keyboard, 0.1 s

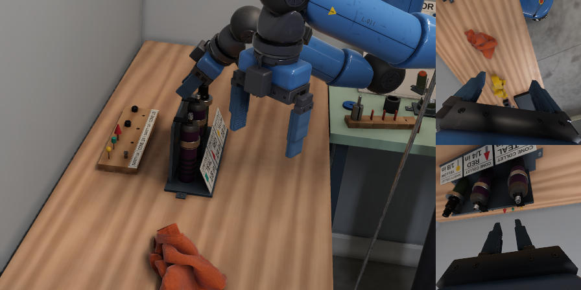R -15 651 1383, -52 80 30, -29 16 -94, 29. L 111 487 893, 0 100 0, 75 0 -66, 94. Base. Camera 881, 4 50 87, 100 -8 0

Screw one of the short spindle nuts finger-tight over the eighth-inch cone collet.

R> a10 w13 i2 q5 l4
